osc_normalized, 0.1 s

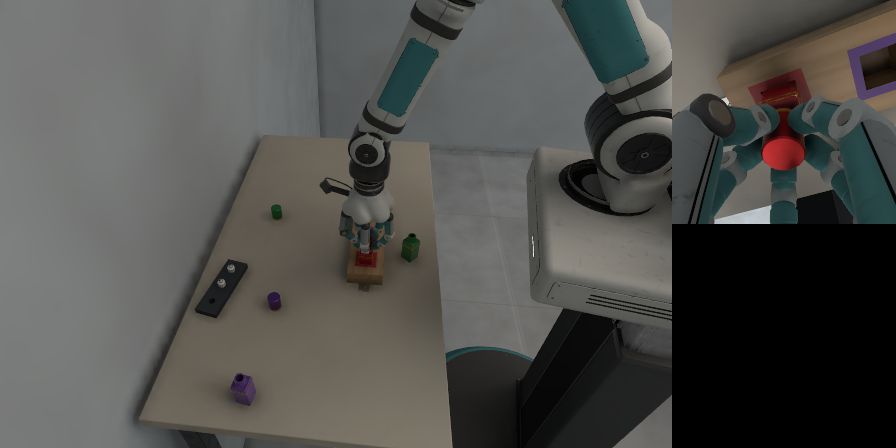R 459 17 95, -1 -1 -100, -91 -42 1, 21, tips 0 -19 147, 17 -6 147, 11 15 147, -11 15 146, -18 -6 147. Base. Camera 322 670 771, 22 -69 -68, -96 -29 -2

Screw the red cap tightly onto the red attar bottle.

[0.000, 0.000, 0.000, 0.000, 0.000, 0.000, 0.74, 0.000, -0.020, 0.007, 0.026, -0.007, 0.007, 0.013, 0.019, 0.007, -0.006, 0.019, 0.007, -0.026, 0.000, 0.006, 0.000, 0.000, 0.000]
